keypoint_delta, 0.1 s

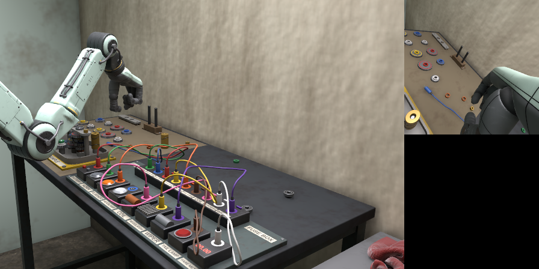R -256 315 1391, -5 100 5, 49 -2 87, 10, tips 22 36 129, 24 77 130, 8 52 90, -13 48 80. Base. Camera 476, 1 27 96, 100 -2 0

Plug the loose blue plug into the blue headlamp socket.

R495538529482498519479497511t500500500i500500501m499500500r500500499 B500500500
